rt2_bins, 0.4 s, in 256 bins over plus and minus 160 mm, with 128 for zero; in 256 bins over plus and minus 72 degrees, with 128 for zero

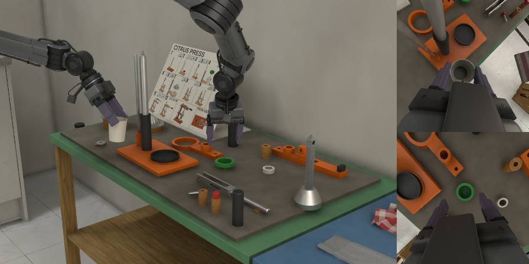R 456 -221 878, 13 25 -96, 88 -47 0, 76. L 244 41 920, 30 -51 -81, -79 -61 8, 56. Base. Camera -576 -1463 1467, 57 75 -33, 80 -61 -1

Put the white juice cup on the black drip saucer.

0 132 127 111 127 128 126 49 165 54 128 128 123 152 128 128 128 128
